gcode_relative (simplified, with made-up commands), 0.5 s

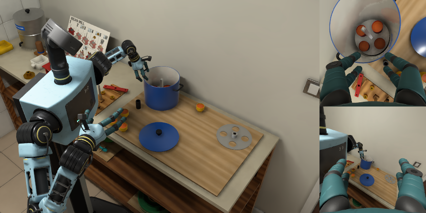R 295 -118 592, -7 99 -10, 96 10 27, 112, tips 19 -66 131, 19 66 131, -19 66 131, -19 -66 131. L 133 601 236, 27 26 -93, 29 -94 -17, 51, tips 19 33 131, 19 -34 131, -19 -33 131, -19 34 131. Base. Camera 759 -818 1363, -26 70 -66, 94 35 0

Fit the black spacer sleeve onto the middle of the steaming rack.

T1 G91 G1 X-0.2 Y-0.6 Z0.0
T2 G91 G1 X-11.2 Y-34.1 Z-22.3 A-3.6 B-11.9 C12.6 S51.6
